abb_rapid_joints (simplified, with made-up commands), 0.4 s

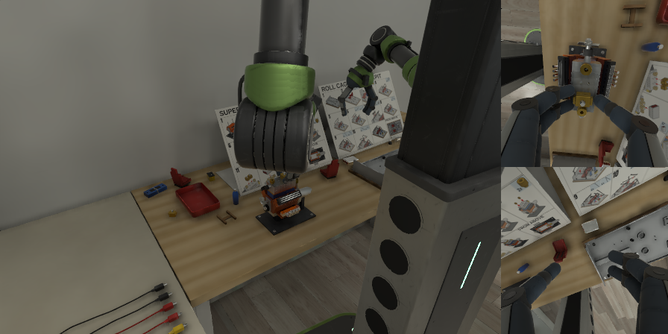R joints 18 -2 104 41 -102 94, 444 -267 1011, 0 0 -100, -24 -97 0, 65, tips 0 -42 145, 12 40 146, -12 40 146. L joints -39 -29 113 -31 -59 -124, 293 106 937, -3 -1 -100, 99 12 -3, 26, tips 0 22 145, 12 -22 146, -12 -21 146. Torso joints 837. Base. Camera -402 515 1421, 79 -35 -50, -42 -91 -3
T_ROB_R: MoveAbsJ [18.2,-2.5,104.1,40.7,-101.6,94.3], v10, fine, tool0;
T_ROB_R: g_MoveTo 64.8;
T_ROB_R: Set_thumb [0.0,-41.8,145.1];
T_ROB_R: Set_index [11.5,40.3,146.4];
T_ROB_R: Set_middle [-11.5,40.0,146.3];
T_ROB_L: MoveAbsJ [-39.0,-28.6,113.4,-30.6,-59.5,-124.2], v10, fine, tool0;
T_ROB_L: g_MoveTo 25.9;
T_ROB_L: Set_thumb [0.0,21.6,144.9];
T_ROB_L: Set_index [11.5,-21.5,146.1];
T_ROB_L: Set_middle [-11.5,-21.3,146.2];
Set_torso [837.2];
Set_base [0.0,0.0,0.0];

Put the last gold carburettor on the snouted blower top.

T_ROB_R: g_MoveTo 65.4;
T_ROB_R: Set_thumb [0.0,-42.0,145.1];
T_ROB_R: Set_index [11.5,40.7,146.4];
T_ROB_R: Set_middle [-11.5,40.3,146.3];
T_ROB_L: MoveAbsJ [-36.4,-28.4,120.6,-27.0,-67.8,-123.0], v100, fine, tool0;
T_ROB_L: g_MoveTo 27.8;
T_ROB_L: Set_thumb [0.0,22.6,144.9];
T_ROB_L: Set_index [11.5,-22.7,146.1];
T_ROB_L: Set_middle [-11.5,-22.3,146.2];
